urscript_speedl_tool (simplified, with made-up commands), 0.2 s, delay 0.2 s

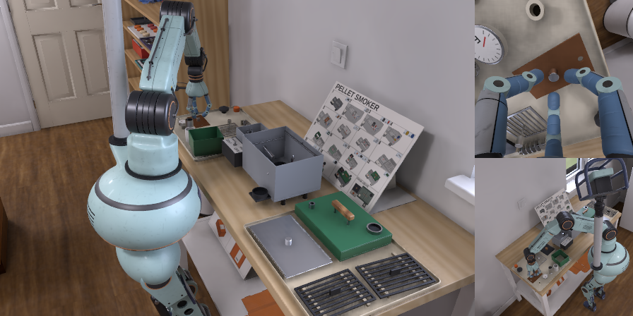R -174 744 1685, 0 100 0, 59 0 81, 32, tips 0 -24 147, 21 12 146, -21 12 147. Base. Camera 786, 0 50 87, 100 1 0

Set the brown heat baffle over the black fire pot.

speedl(in_tool([0.000, 0.001, 0.007, 0.00, 0.00, 0.00]), a=5)
rq_move(197)
set_thumb([0.000, 0.000, 0.000])
set_index([0.000, 0.000, 0.000])
set_middle([0.000, 0.000, 0.000])
set_base([0.000, 0.000, 0.00])
